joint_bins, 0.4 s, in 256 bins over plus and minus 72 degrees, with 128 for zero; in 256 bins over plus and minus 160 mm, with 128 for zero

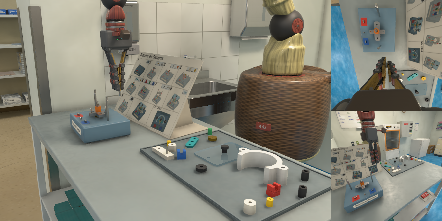R joints 32 30 23 71 1 56 79, 618 -357 195, 0 1 -100, -93 36 0, 4. Torso joints 310. Camera 1337 393 401, -76 -58 -28, -61 79 0

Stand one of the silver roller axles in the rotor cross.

140 141 121 112 128 137 134 1 128
